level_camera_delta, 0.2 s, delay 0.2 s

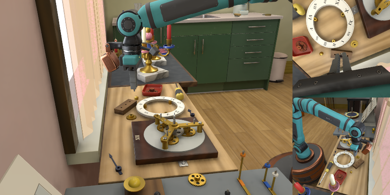R -55 311 850, 0 100 1, -14 1 -99, 9. Camera 417, -1 39 92, 100 3 0

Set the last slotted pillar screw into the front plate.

R533498438499398500491
